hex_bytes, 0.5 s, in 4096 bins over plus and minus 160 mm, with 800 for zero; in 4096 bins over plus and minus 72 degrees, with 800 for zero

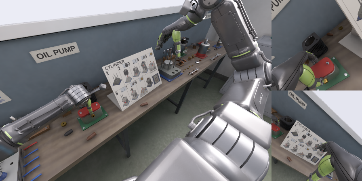R 146 202 478, 0 100 0, -63 0 77, 96, tips 15 -12 123, 21 106 124, 4 106 125, -13 107 122, -28 104 102. L -266 482 366, 1 100 -1, 63 -1 -78, 51, tips 15 -13 124, 24 -79 125, 7 -79 125, -10 -42 56, -22 -41 51. Base. Head -39 43. Camera 572, 0 69 73, 100 0 0

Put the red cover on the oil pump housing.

7FF80080180080080000080080080080080080080080080080080080080080080080C7FF80D8008008009E27EC8AA8258107A780D7F97B381A8008008007FA7F3801800800800800800
